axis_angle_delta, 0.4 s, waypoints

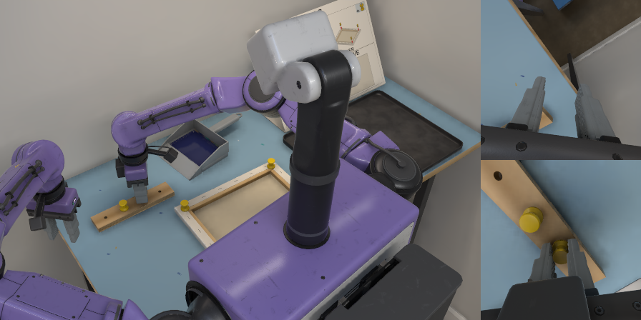R 590 -20 35, -1 0 -100, 85 -53 0, 19. L 541 202 108, 0 0 -100, 78 63 0, 38. Base. Camera -272 419 1005, 55 -49 -68, -67 -74 -1

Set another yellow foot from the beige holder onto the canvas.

right position: 0.0 0.0 1.2; gripper: 0.0
left position: 0.0 0.0 0.0
base: 0.0 0.0 0.0
